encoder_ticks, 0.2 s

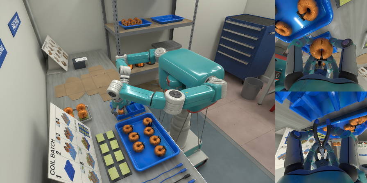R joints 74 48 -55 113 -110 59 160, 501 -33 915, 37 60 -70, -29 80 53, 42, tips 0 -33 122, 38 0 123, 0 22 121, -19 0 121. L joints 99 28 -72 56 -66 90 63, 543 29 929, -19 -29 -94, 95 20 -25, 56, tips 0 36 123, 35 0 123, 0 -33 123, -34 0 123. Torso joints 324. Base. Camera 795 757 1604, -37 -73 -58, -88 47 -2
2884,2597,1422,3332,799,2716,3865,42,0,-33,122,38,0,123,0,22,121,-19,0,121,3179,2363,1224,2680,1302,3069,2765,56,0,36,123,35,0,123,0,-33,123,-34,0,123,324,0,0,2048

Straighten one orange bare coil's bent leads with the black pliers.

2864,2616,1425,3365,784,2714,3884,27,-1,-21,118,15,10,116,-10,-11,97,16,6,92,3179,2366,1225,2686,1302,3069,2763,41,0,16,116,10,9,114,-2,-14,117,-6,9,112,324,0,0,2048
